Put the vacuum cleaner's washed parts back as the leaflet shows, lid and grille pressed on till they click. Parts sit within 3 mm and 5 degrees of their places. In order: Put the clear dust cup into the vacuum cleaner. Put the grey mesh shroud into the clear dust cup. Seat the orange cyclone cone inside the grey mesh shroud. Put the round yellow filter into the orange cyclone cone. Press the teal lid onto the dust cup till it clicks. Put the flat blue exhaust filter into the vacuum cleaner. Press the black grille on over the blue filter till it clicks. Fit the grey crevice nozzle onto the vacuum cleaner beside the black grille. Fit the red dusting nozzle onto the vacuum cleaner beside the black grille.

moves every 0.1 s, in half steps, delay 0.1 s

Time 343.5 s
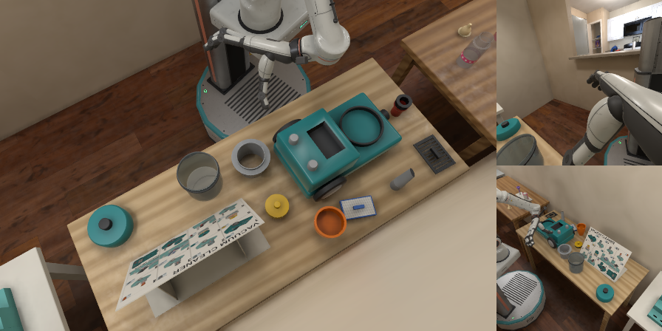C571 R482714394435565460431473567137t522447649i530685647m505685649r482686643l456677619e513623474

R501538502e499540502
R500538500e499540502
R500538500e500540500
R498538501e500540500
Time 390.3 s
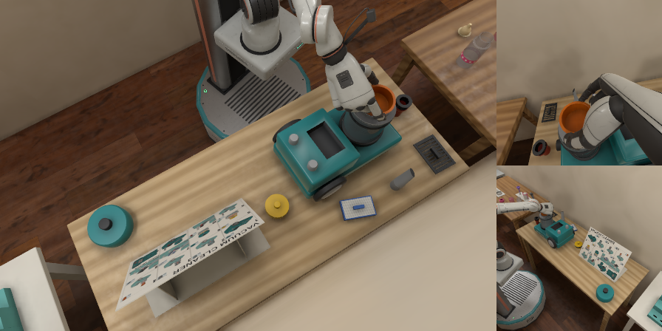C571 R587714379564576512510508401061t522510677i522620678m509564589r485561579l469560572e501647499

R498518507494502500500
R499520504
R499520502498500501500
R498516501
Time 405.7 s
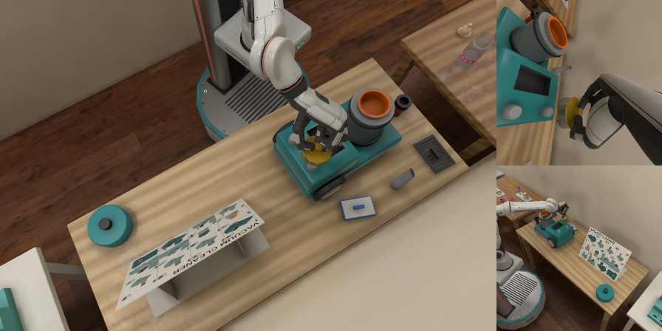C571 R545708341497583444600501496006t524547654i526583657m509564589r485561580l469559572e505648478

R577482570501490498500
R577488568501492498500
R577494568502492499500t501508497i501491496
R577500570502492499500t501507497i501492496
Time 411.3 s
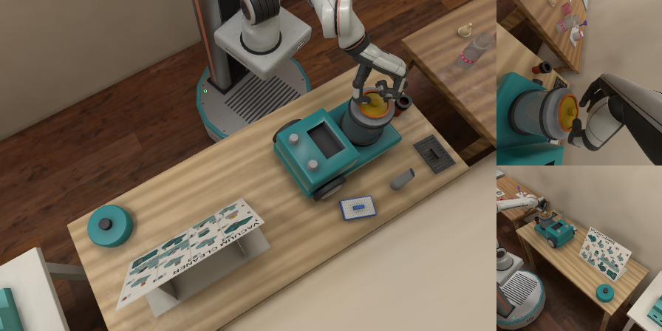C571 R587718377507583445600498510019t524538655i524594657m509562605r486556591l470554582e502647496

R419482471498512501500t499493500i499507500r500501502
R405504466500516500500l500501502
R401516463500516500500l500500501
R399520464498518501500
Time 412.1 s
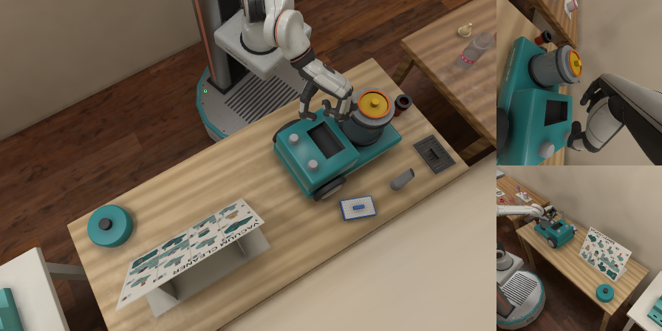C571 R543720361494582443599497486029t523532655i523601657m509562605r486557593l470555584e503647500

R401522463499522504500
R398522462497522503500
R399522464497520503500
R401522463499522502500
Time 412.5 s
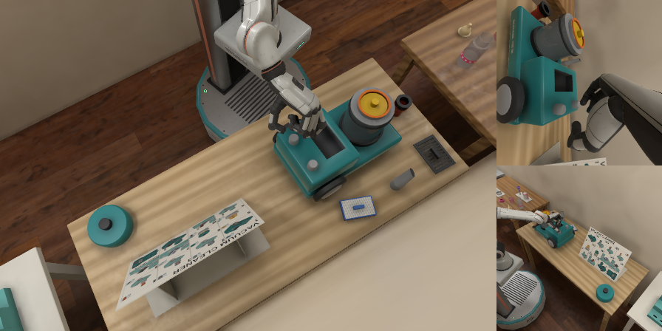C571 R521725353485581444596498471029t523532655i523601657m509562605r486557593l470555584e504647495

R398520462499524502500
R401520463499522504500
R398520462497522505500
R398522462497522503500
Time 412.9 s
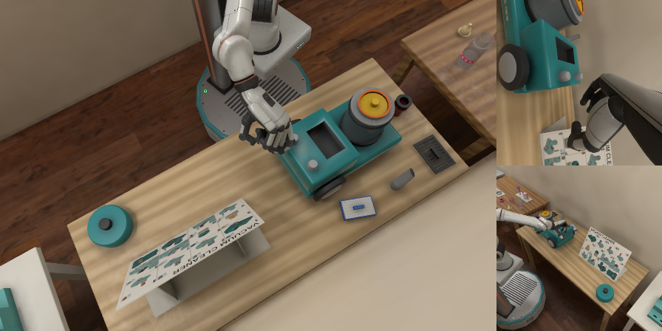C571 R501729346476581447591499458029t523532655i523601657m509562605r486557593l470555584e503647490

R401520463497522503500
R402520463499524502500
R400520461499524504500
R401520463497522505500
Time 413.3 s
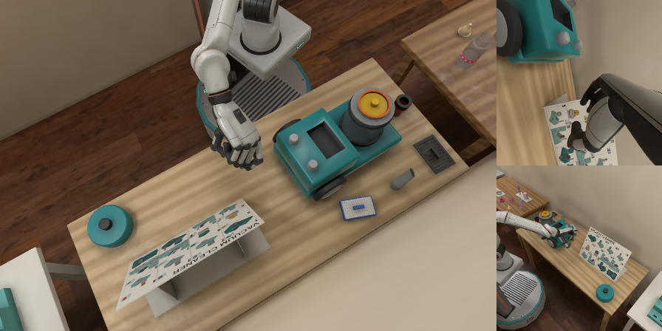C571 R478734338467581451582499443029t523532655i523601657m509562605r486557593l470555584e500648480

R401520463497522503500
R401520463497522503500
R400520461497522505500
R400518461497522505500
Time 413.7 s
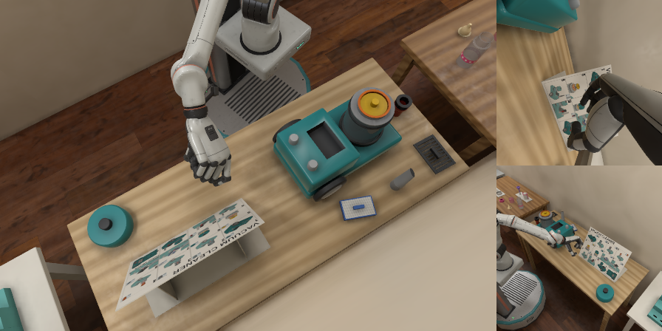C571 R456738330459580456572499430029t523532655i523601657m509562605r486557593l470555584e494650470

R402518461497522503500
R400518461497522503500
R402518463497520505500
R400518461497520505500
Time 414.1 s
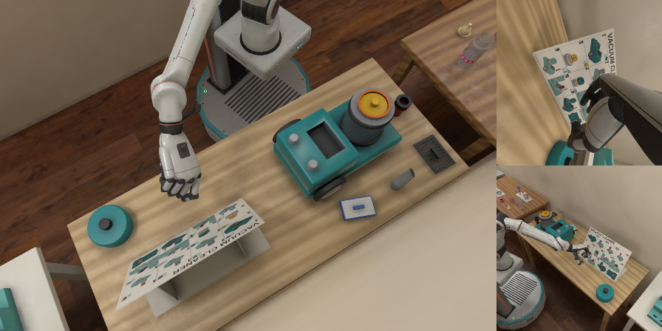C571 R430743320450579464558500419029t523532655i523601657m509562605r486557593l470555584e484657456

R402518461497520503500
R402518461497520503500
R401518459499518504500
R399518457499518504500
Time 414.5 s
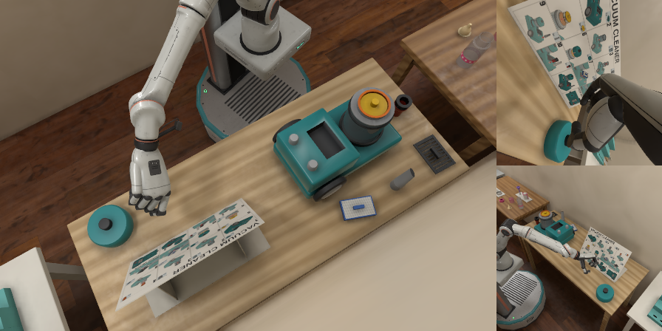C571 R411747313445579471547500412029t523532655i523601657m509562605r486557593l470555584e478664447

R399518459497518503500
R404520460497516503500
R409518463497514505500
R418520465497512505500
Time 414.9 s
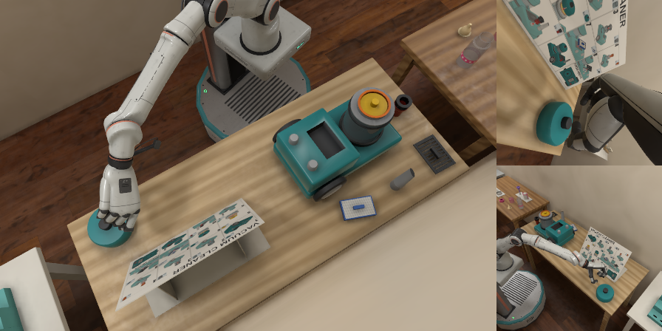C571 R388752305441578479535501406029t523532655i523601657m509562605r486557593l470555584e467678436

R431520469497510505500
R446520478497508503500
R469522486497506503500
R490524493
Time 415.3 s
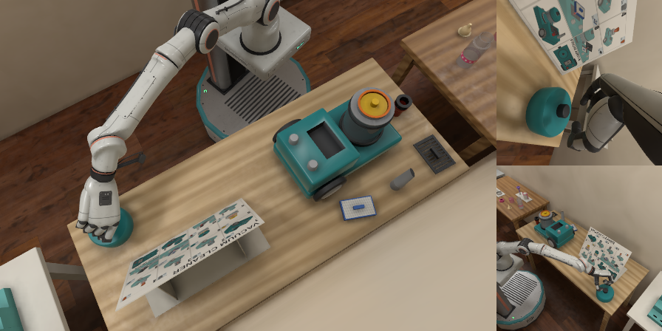C571 R374757300439578483528501404029t523532655i523601657m509562605r486557593l470555584e458695428

R501516496
hold
hold
hold
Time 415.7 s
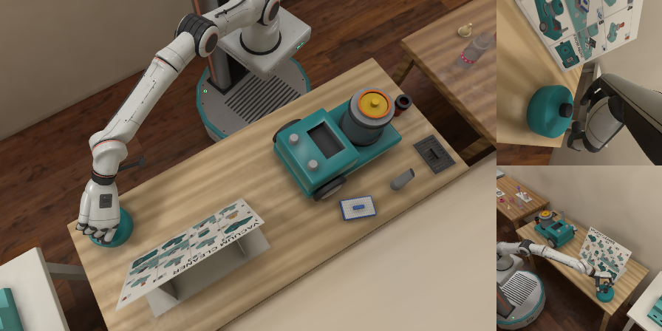C571 R373760299438577483527500404029t523532655i523601657m509562605r486557593l470555584e458698427

hold
hold
R504498501
hold
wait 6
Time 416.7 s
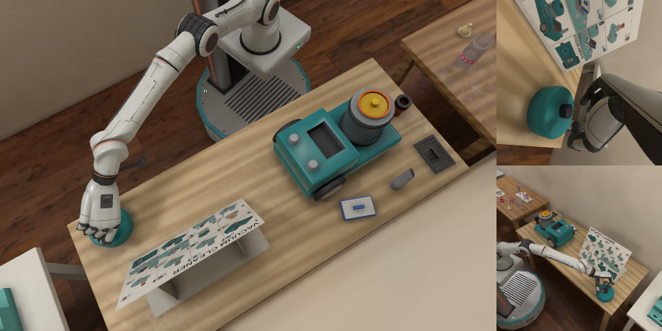C571 R373760299438577483528500404029t523532655i523601657m509562605r486557593l470555584e458697427

hold
R501512502
R501526502
R501534502
R503530503
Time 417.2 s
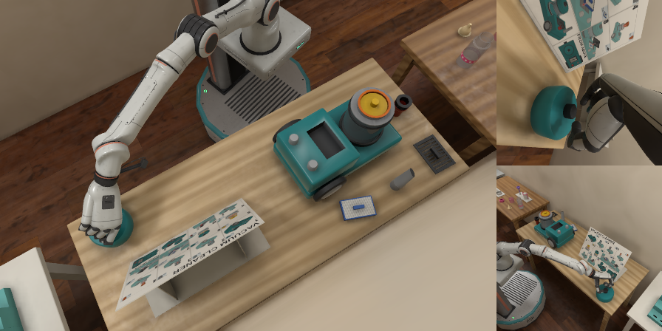C571 R373764299438577483528500404029t523532655i523601657m509562605r486557593l470555584e458698426

R503526503
R501518502
R501508502
hold
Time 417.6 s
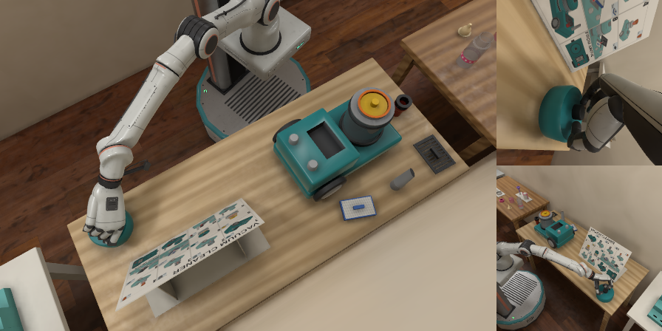C571 R373769299438577483527500404029t523532655i523601657m509562605r486557593l470555584e457699426

hold
Rt501506500i500498500
Rt501508500i501496500
Ri501495500
Ri500495500
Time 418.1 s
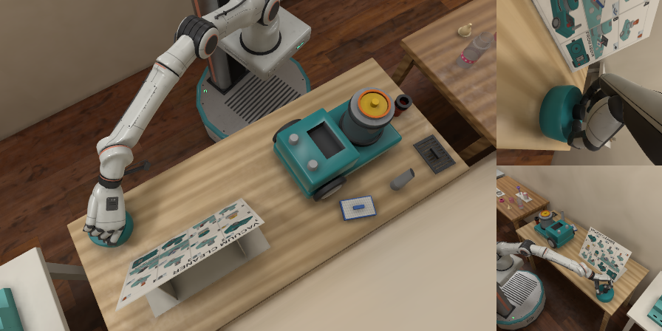C571 R373769299438577483528500404021t524538655i524598657m509562605r486557593l470555584e457699426

Ri500495500
Rt500497500i500499500
Rt500505498i501493497m500500498r500501498l501500498
Rt501515494i503485493m500499495r500500496l501501496
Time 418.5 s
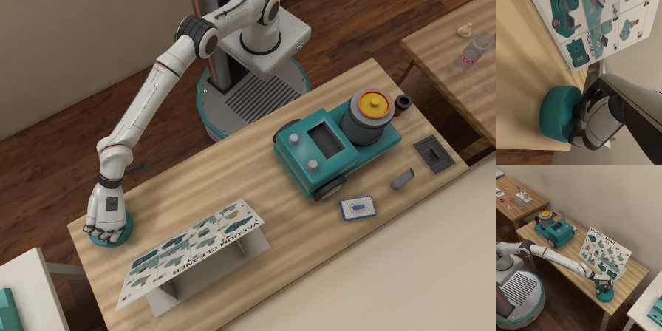C571 R373769299438577483528500404020t524538655i524594657m509562605r486557593l470555584e457699426

Rt502521492i504480490r500500496
Rm500500495r500500496l501501496
Rt502521492i503480491m500500495r500500496l501501497
Rm500500496r500501496l501501497
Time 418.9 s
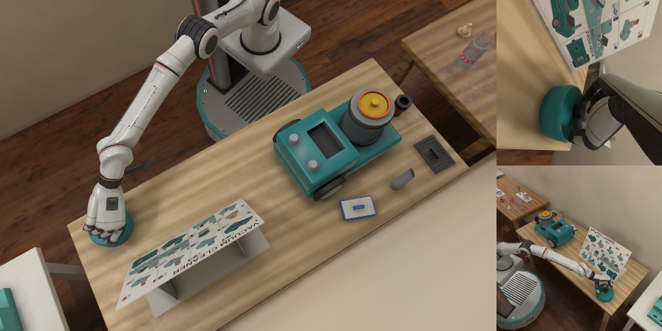C571 R373769299438577483528500404015t524541654i525592655m509562598r486557588l470557579e457699426

Rm500500496r500501496l500501497
Rm500500496r500501496l500501497
Rm500500496r499501496l500501497
Rm500501497r499501497l500501497
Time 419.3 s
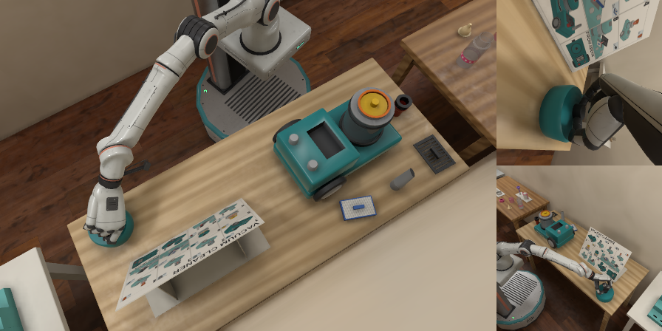C571 R373769299438577483528500404015t524541654i524592655m509562593r486558583l470558575e457699426

R501496502
Rm500502498r500502498
hold
hold
R505476503
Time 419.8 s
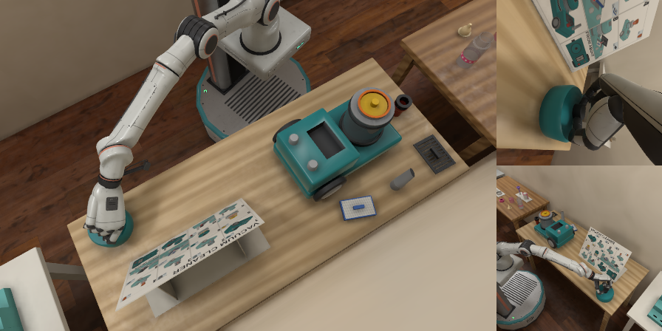C571 R373769299438577483528500404016t524541654i524592655m509564589r486560580l469559573e457699426

R512452505
R533436514498496501500
R556440522500494500500
R576438529500492500500
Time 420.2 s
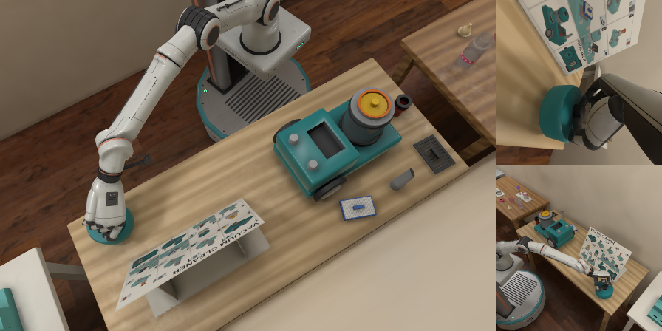C571 R378760301438576481529500404016t524541654i524592656m509564589r486560580l469559573e460692428

R586440534502492499500
R589444537502492499500
R593446536501490498500
R593448536501490498500
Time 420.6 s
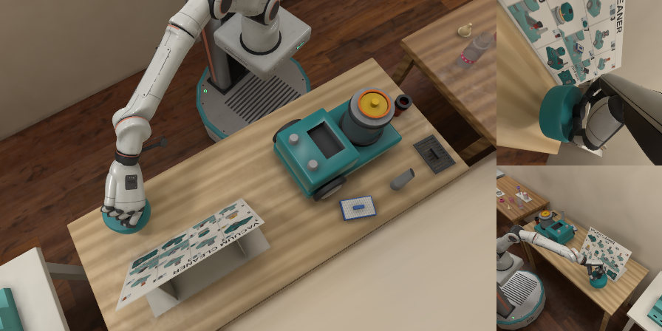C571 R397747308439576476536500407016t524541654i524592655m509564589r486560580l469559573e470673439

R593448536501490498500
R591448535503490497500
R591448535503490497500
R591448537502488499500
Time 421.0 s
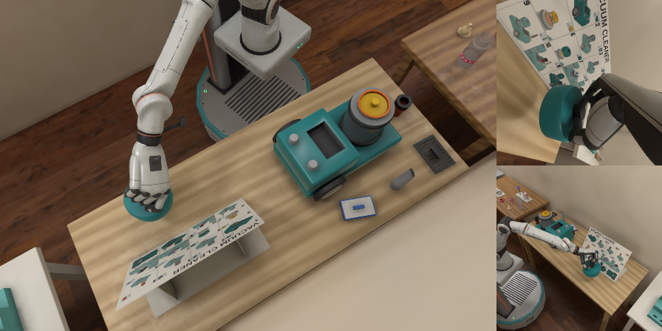C571 R417735315441576472543500410016t524541654i524592656m509564589r486560580l469559573e481661450

R593448536502488499500
R593446536503488497500
R593446536503488497500
R593446536501488498500
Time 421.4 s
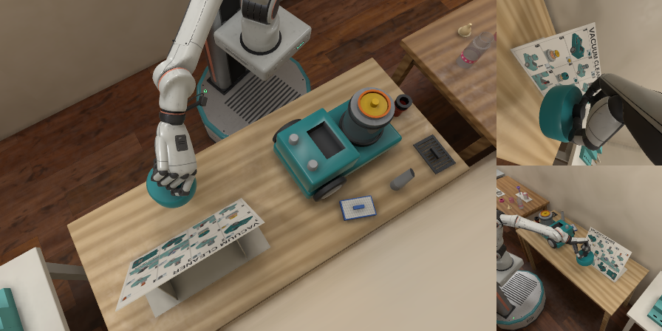C571 R437724323444576467551500414016t524541654i524592656m509564589r486560580l469559573e491653463

R593446536501488498500
R593446536501488498500
R591448535502488499500
R595450536502488499500
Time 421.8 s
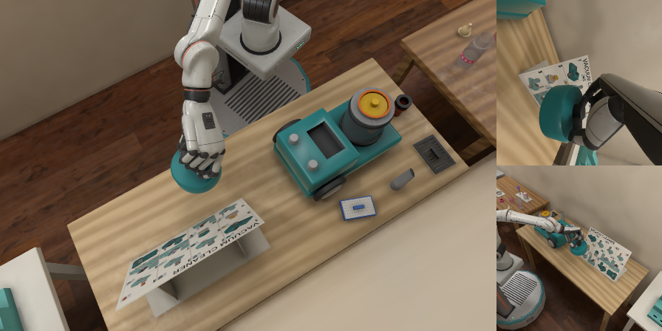C571 R457713331447576461559500419016t524541654i524592656m509564589r486560580l469559573e498649476

R595454536503486497500
R598458537501486498500
R598464539501488498500
R600472539501488498500
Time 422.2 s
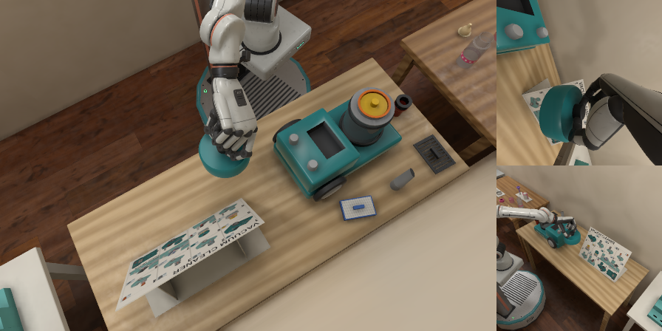C571 R478703338451576457567500425016t524541654i524592655m509564589r486560580l469559573e503647489

R600478539502486499500
R602484540502486499500
R604488540501488498500
R604490538501488498500
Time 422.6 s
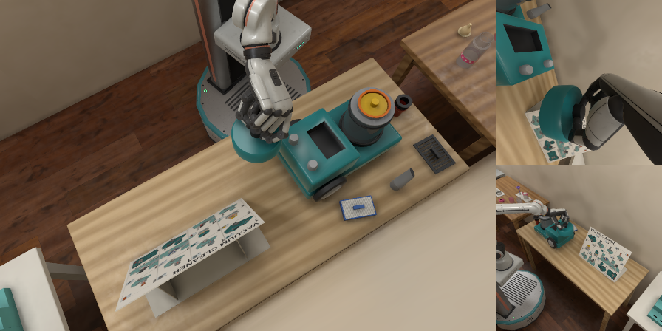C571 R501699347455576452573500432016t524541654i524592656m509564589r486560580l469559573e504647500

R606494539501486498500
R604492540501486498500
R602494540501488498500
R604494538501488498500
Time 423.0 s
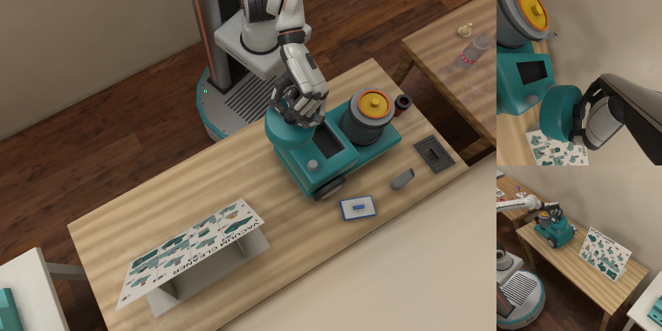C571 R524697355460576449579500439016t524541654i524592656m509564589r486560580l469559573e502648507

R602494538502488499500
R604494540502488499500
R604494538501488498500
R604494538501488498500
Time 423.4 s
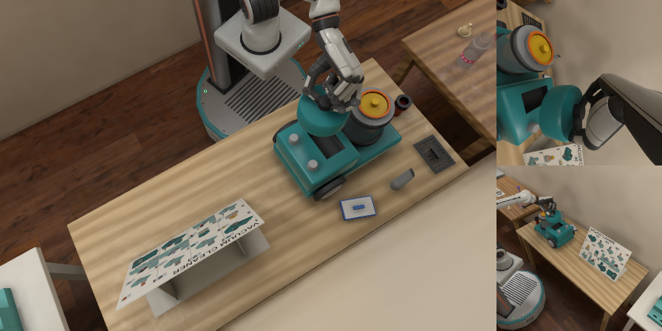C571 R549696365465576445585501447016t524541654i524592656m509564589r486560580l469559573e497649507

R604494538501488498500
R602496538501488498500
R599502537501488498500
R595512536501490498500
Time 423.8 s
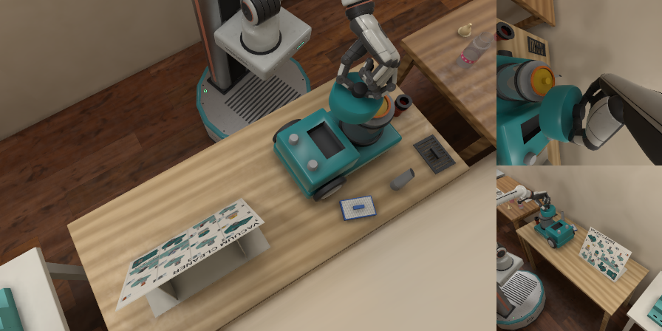C571 R569695372469576443588501453016t524541654i524592655m509564589r486560580l469559573e496648504

R581524531501492498500
R555536520499492498500
R532546512499494498500
R514544505
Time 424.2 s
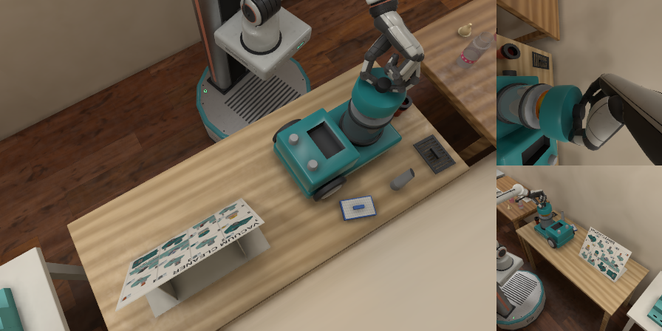C571 R585702378472576441591501458016t524541654i524592656m509564589r486560580l469559573e497648499

R502534501501498498500
R498516501
hold
R498498501
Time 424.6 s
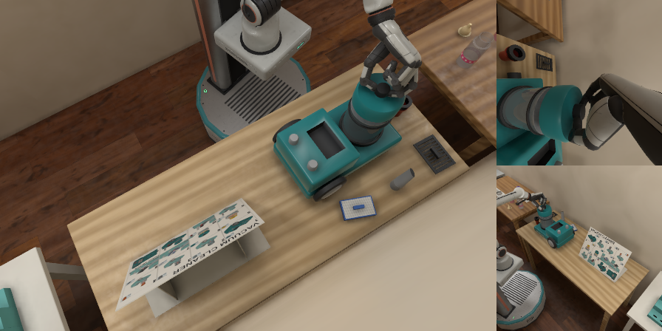C571 R587708378473577441591500459016t524541654i524592656m509564589r486560580l469559573e498647498

hold
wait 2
R496500499
hold
hold
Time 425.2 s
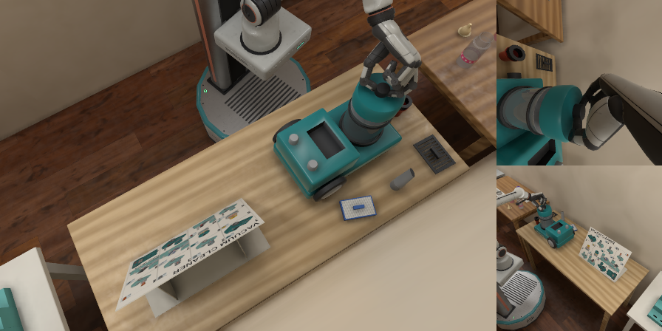C571 R586708378474577442591500459016t524541654i524592656m509564589r486560580l469559573e498647498

hold
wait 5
R503500497502500506500
R507502494505500511500
R510504493505500511500
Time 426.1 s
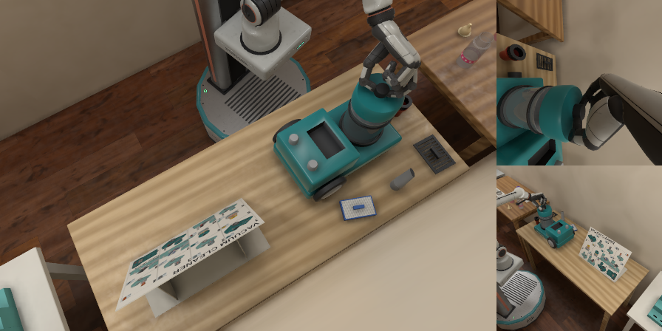C571 R586708378472576442591502459016t524541654i524592656m509564589r486560580l469559573e498647498

R509502495505500509500
R506506498504500507500
R502510499
R498512501
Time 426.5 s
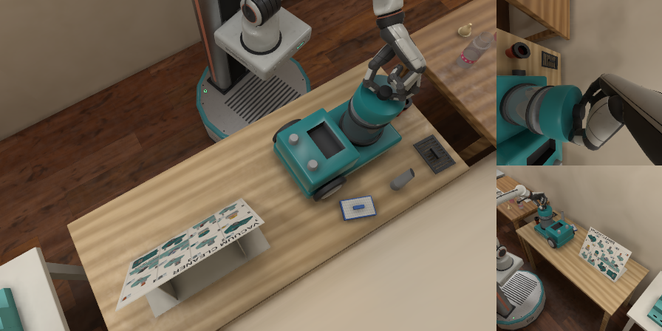C571 R588710377466576445591510459016t524541654i524592656m509564589r486560580l469559573e503647493

R498510501
R498510501
R498508501
R494504502
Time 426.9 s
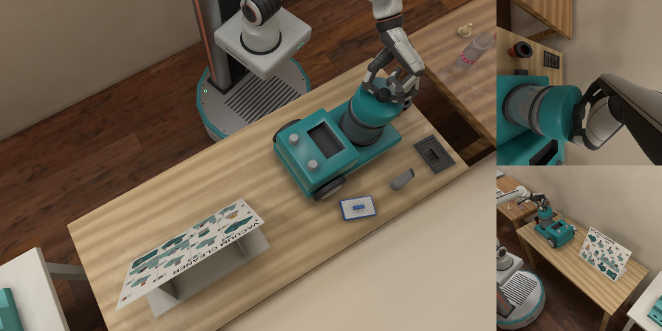C571 R588713377466576445591510459016t524541654i524592656m509564589r486560580l469559573e503647493

R491500505
R493500504
R496502501499500498500
R496504501499500496500
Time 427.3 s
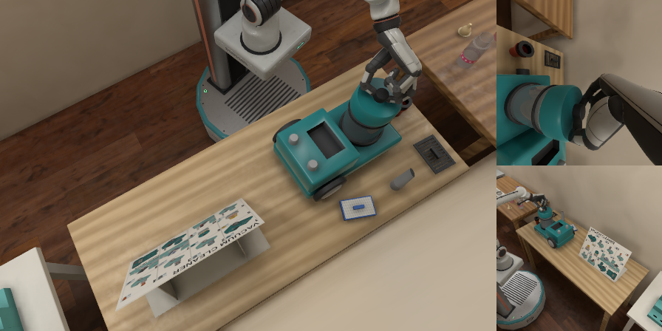C571 R587713377467576445591510459016t525541654i524592655m509564589r486560580l469559573e502647494

R493504504496500493500
R493506504495500491500
R492508502495500491500
R496508501496500493500
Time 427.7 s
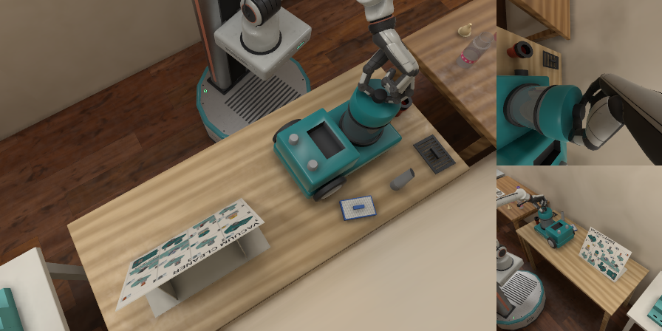C571 R586714378470576443591505459016t524541654i524592656m509564589r486560580l469559573e500647496

R498508501498500494500
R499508498
R499508498
R500512500
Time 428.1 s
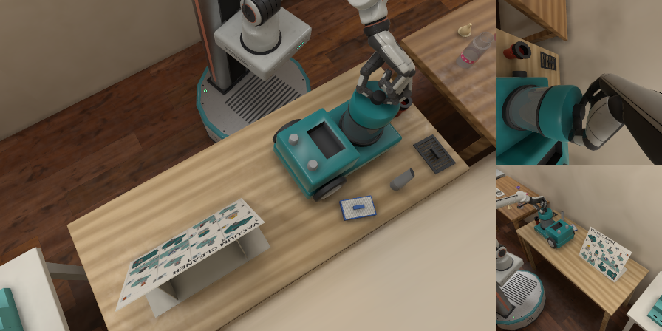C571 R586716377473577442591500459016t524541654i524592656m509564589r486560580l469559573e499647497

R498518501
R498524501
R498530501
R498536501
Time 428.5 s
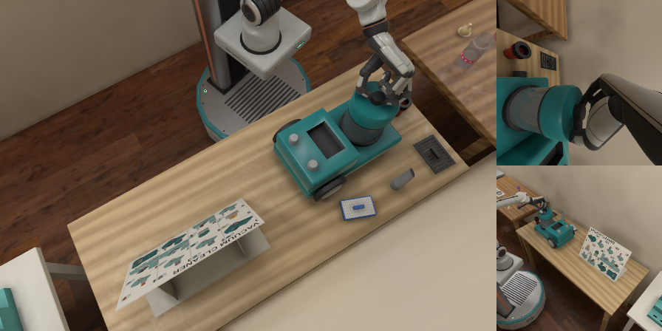C571 R586717377474576441591499459016t523541653i524592655m509564589r486560580l469559573e499647497

R498542501
R498544501
R498542501
R498534501
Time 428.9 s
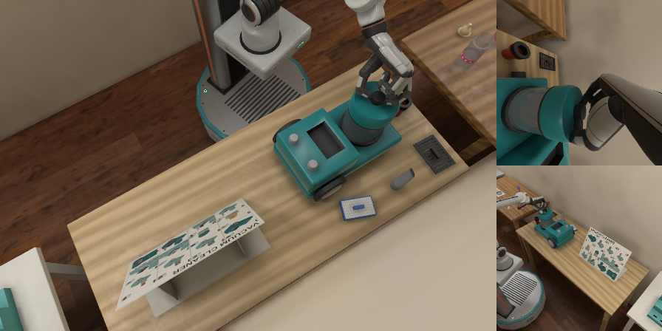C571 R586718377475576441591497459016t523541652i525592654m509564589r486560580l469559573e499647497

R498526501
R498516501
R498508501
R498502501
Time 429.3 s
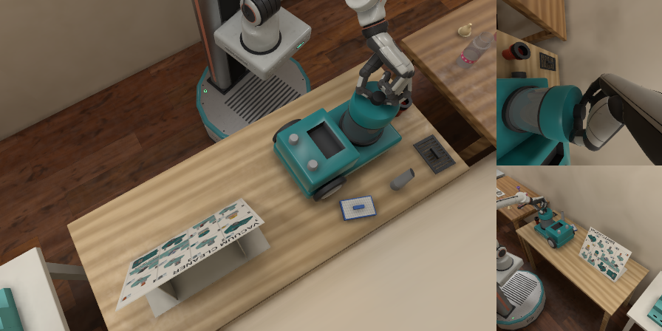C571 R586717377475577442591499459016t523541653i525592655m509564589r486560580l469559573e499647497

R498498501
R498496501
R498496501
hold
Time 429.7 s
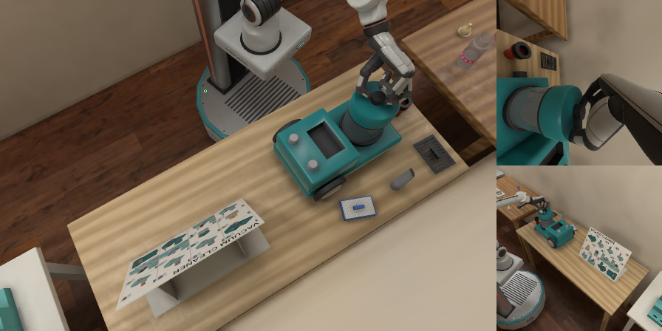C571 R586717377474577442591500459016t524541653i524592655m509564589r486560580l469559573e499647497

R500496500
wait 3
R498498501t501515495i503484494r500501499
Rt500505498i501494498
Rt500499500i500501500r500499500
R498500501t500499500r500499500
Rt500499500i500501500
Rt500498500i500502500
Rt499494501i499505500m500499502r500500502l500499502
